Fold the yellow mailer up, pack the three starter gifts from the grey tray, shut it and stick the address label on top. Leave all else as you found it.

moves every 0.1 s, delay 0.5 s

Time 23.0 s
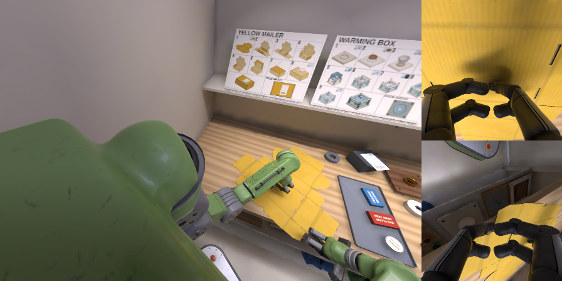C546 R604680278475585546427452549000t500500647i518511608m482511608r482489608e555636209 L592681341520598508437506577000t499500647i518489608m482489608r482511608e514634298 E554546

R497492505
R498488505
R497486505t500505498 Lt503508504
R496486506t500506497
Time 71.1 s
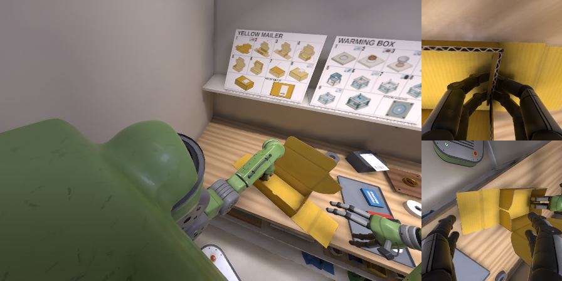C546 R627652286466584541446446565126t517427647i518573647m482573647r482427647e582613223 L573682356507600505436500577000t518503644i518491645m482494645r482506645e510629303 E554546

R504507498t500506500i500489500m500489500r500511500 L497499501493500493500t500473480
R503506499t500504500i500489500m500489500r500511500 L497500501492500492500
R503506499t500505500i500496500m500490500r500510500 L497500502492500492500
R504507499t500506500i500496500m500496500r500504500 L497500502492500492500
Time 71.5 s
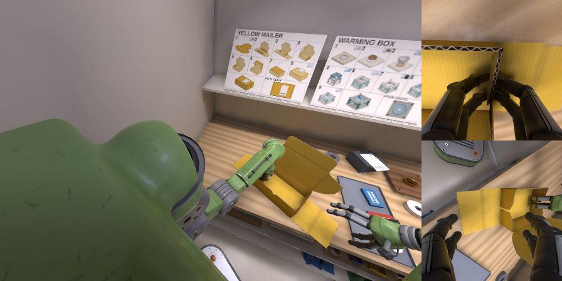C546 R627653286465584541446446564114t518434647i518565647m482565647r482435647e582613223 L573681355507600505436500577000t519503644i518491645m482494645r482506645e510629303 E554546

R504507499t500508500i500497500m500497500r500503500 L497500502491499493500
R504507499t500505501i500486500m500488500r500512500 L497500502491499493500t500474482i499540473m500540469
R504507498t500498500i500499500m500499500r500501500 L497501502492500492500
R504507499t500501500i500501500 L498501501492500492500
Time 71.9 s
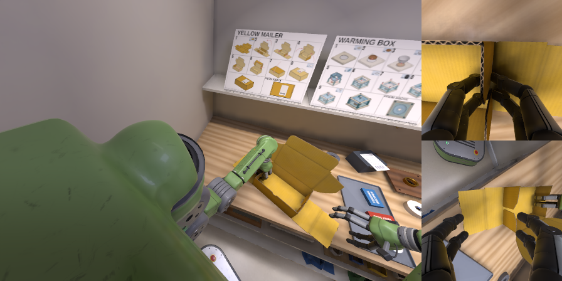C546 R629657286465584541446446564093t518443647i518552647m482552647r482448647e584614223 L572681355516599494437515576000t519502644i518490645m482493645r482505645e507628305 E554546

R503506499t500502499 L498501501492500493500i500540472m500541468
R503507499 L497501502491500493500
R503505499 L498501501493500494500
hold
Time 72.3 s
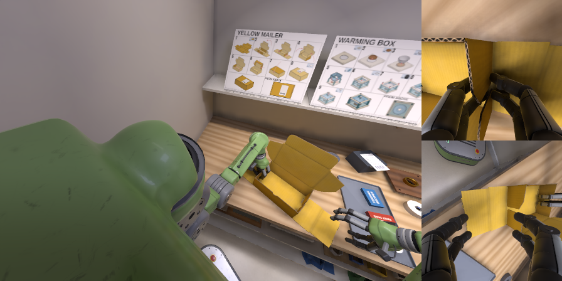C546 R631660286465584541446446565078t518451647i518544647m482544647r482456647e585615223 L571681356526595482439530573000t519502643i518490646m482493645r482505644e506628308 E554546

hold
L499500499
Lt499475483m500542467
hold
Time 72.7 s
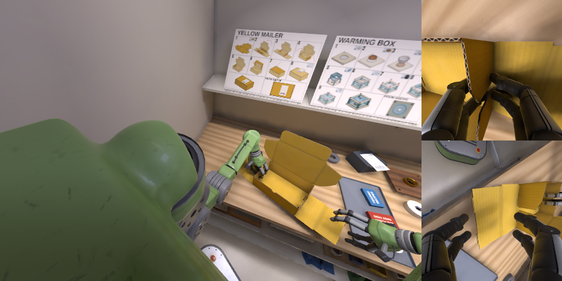C546 R633663286465584541446446565080t518452647i518548647m482548647r482452647e587615224 L571681357535589471443545569000t519501643i518490646m482492646r482505644e504627311 E554546

hold
R499499498
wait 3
R497512501
R495524504
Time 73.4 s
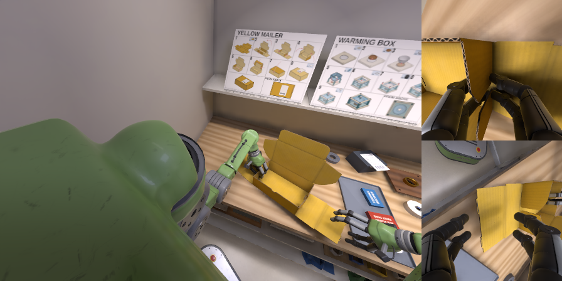C546 R633663286466584541446446565080t518452646i518548647m482548647r482452647e587616224 L571681357536588470443546568000t519501643i518490646m482493646r482505644e504627312 E554546

R491523508
R488516512 Lt500476483i500541471m500542465r500462471
R486512514
R487510513 L499500499500500500500
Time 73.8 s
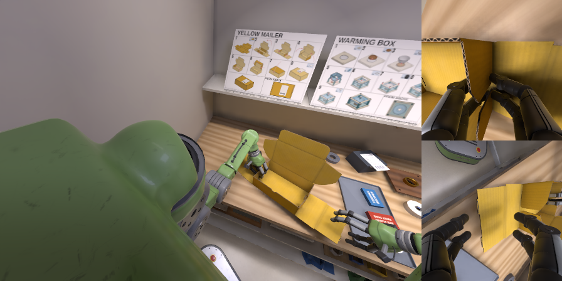C546 R633663285466584541445447565080t518452646i518548647m482548647r482452647e587616223 L571681357536588470443546568000t519501643i518490646m482493646r482505644e504627312 E554546

R492504509 L501500497507500505500
R496499503 L503499495514500511500
R499495500 L504499493517499515500
R499494499 L504500493518499515500
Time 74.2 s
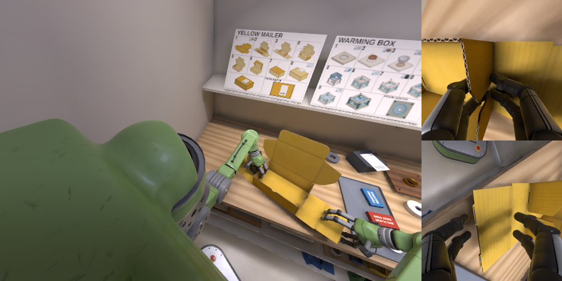C546 R630673290465584541446446565080t518452646i518548647m482548647r482452647e585619225 L571681357536589470443546568000t519502643i518490646m482493646r482505644e504627312 E554546

R499494500 L504502494518500515500
R499495500 L503505494518500515500
R499495500 L503509495519499516500i500540472m500541467
R499495500 L502512496518498515500
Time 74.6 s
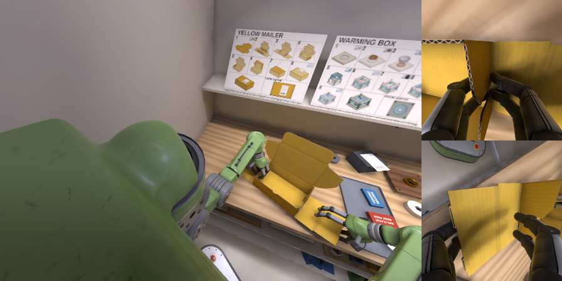C546 R627674293466585541445447565080t518452646i518548647m482548647r482452647e583621226 L572681356523596486438526574000t519502643i518490646m482493645r482505644e506628307 E554546

L501512497511499509500t500474482i500540471m500539471r500461470
L499512499504499504500
R500500502
hold
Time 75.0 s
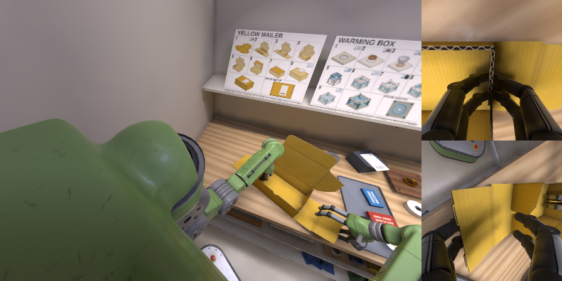C546 R627672293466584541446446565080t518452646i518548647m482548647r482452647e583620226 L573681355505600508436497577000t519503644i518491645m482494644r482506645e509628303 E554546

hold
Rt501500501
R500500502
R500500503
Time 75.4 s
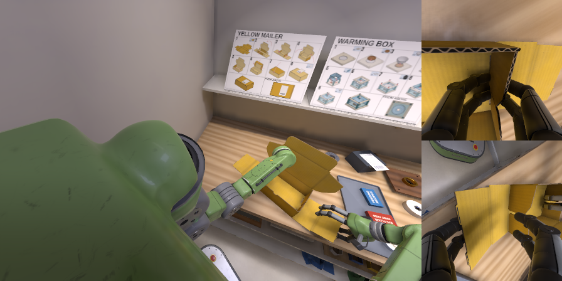C546 R627671294466584541446446564080t518452646i518548647m482548647r482452647e583620228 L574682356493597521436480574000t519504644i518492644m482494644r482506645e513629301 E554546

Rt500501500
hold
hold
R505489511499499499500t499500500i500495500m500495500r500505500
R508478521498498499500i500489500m500490500r500510500
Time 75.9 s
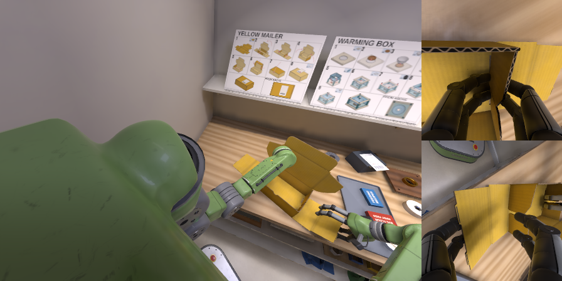C546 R627671294466584541446446564082t519451647i518548647m482548647r482452647e584620228 L574682356493598521436480574000t519504644i518492644m482494644r482506645e514628301 E554546

R503472522i500488500m500489500r500511500
R495471518i500488500m500489500r500511500
R489470517i500488500m500488500r500499500
R485472519i500488500m500488500
R482477521t500507499i500492498m500492498r500509498
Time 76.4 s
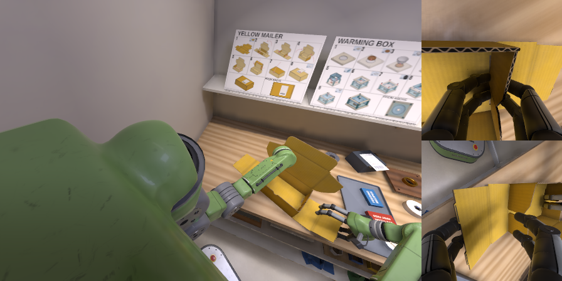C546 R628670296466585541445447564081t519451647i518547647m482548647r482452647e585618229 L574682356493598521436480574000t519504644i518492644m482494644r482506645e514628301 E554546

R480480524500499500500t500522497i500477492m500477492r500533492
R479486525499499499500t500534493i500464482m500464482r500549482
R478491525498500498500t500532492i500464481m500464481r500544481
R478496525497500497500t500525492i500475487m500474487r500530486
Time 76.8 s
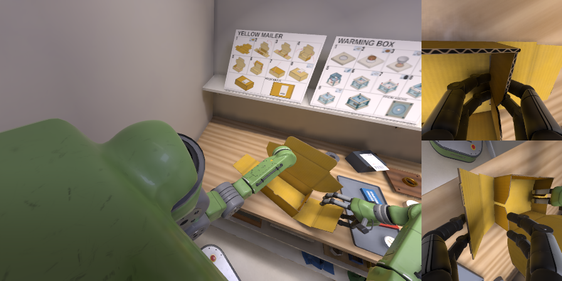C546 R627657304466585539444448564067t518450647i518533647m482534647r482461647e587611234 L574682356493598521436480574000t519505644i518492644m482494644r482506645e514628301 E554546

R478500525497500497500t500493505i500523510m500522510r500488507e490501516 Le498503498
R477506525497499497500t500488507i500527510m500526510r500487508e490502515
R478511524496499497500t500486507i500529508m500528508r500485508e490503516 Le499502499
R481517521495500496500t500495503i500511503m500512503r500488505e491503515
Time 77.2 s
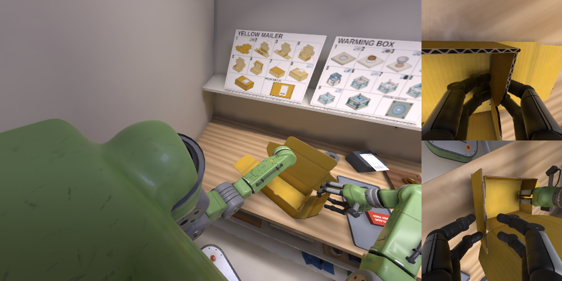C546 R619649313466586538443449564022t518471644i518509640m482510640r482484641e583608239 L574682356493598521436480574000t519505644i518492644m482494644r482506645e514628301 E554546

R485523518495500496500t500501500i500499500m500499500
R490529512496500497500i500494499m500494499r500496501
R495529506497500497500i500495499m500495499r500498500
R498519502m500497499r500500499
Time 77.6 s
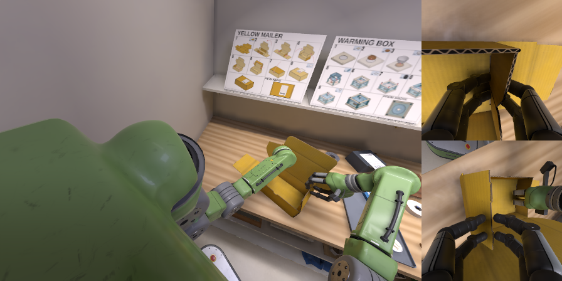C546 R610648323471589534441455567022t518479645i518517645m482517645r482481645e579607245 L573682356493597521436479574000t519505644i518493644m482494644r482506645e514628301 E554546

R499508501r500501499
hold
Rr500501500
R501499499
